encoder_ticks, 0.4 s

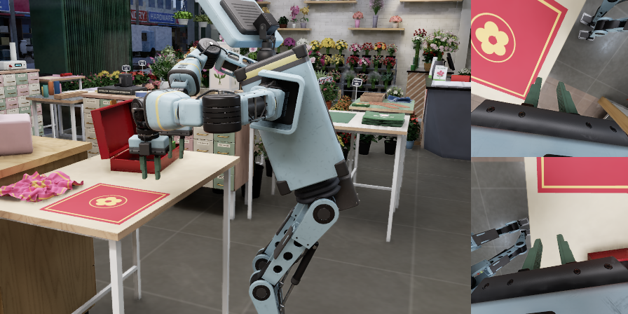R joints 138 -10 -120 90 120 -53 -6, 402 120 112, 0 10 -99, 100 1 0, 30. L joints 120 78 -102 118 93 -84 -51, 402 386 115, -1 -7 -100, -100 0 1, 30. Torso joints 443. Base. Camera -56 1687 525, 15 -96 -25, -99 -15 2
3616,1939,685,3076,3413,1444,1978,30,3416,2938,892,3389,3107,1095,1471,30,443,0,0,2048

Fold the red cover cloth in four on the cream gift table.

3617,1940,685,3078,3413,1445,1978,30,3416,2937,893,3390,3107,1095,1473,30,443,32,60,2004
